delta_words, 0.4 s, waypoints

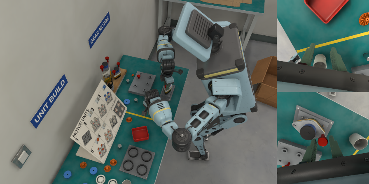R 140 1271 1022, 0 100 0, 29 0 -96, 31. L 35 1292 803, 0 100 0, -66 0 75, 40. Base. Camera 1395, -3 79 61, 100 4 0

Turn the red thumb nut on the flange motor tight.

R down 1 ccw 53 L right 0 B500500500
